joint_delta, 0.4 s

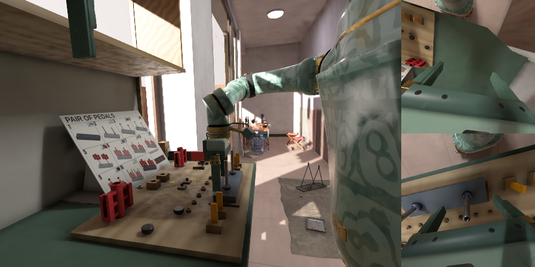R joints 103 49 -107 128 109 -92 109, 392 -186 867, 0 0 -100, 3 100 0, 110. L joints 137 51 -100 101 164 -131 99, 460 269 1141, 0 0 -100, 0 100 0, 110. Torso joints 263. Base. Camera 299 397 1078, 24 -96 -13, -97 -24 -5

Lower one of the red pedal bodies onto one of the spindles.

R527566529382580464323500 B500500500
